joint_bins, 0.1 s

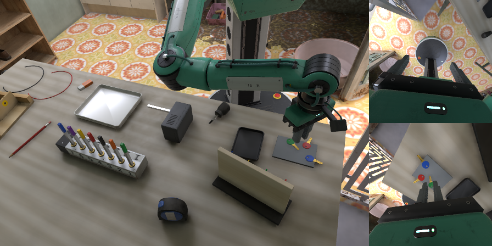R joints 69 25 -68 87 70 -102 41, 636 -107 62, -1 0 -100, 28 -96 0, 15. L joints 106 29 -68 129 -60 103 -74, 337 81 321, 0 0 -100, 0 -100 0, 110. Torso joints 572. Camera 1040 -421 659, -67 2 -74, 17 98 -12

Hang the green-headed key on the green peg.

126 128 127 126 126 130 127 35 128 128 128 128 128 128 128 255 128
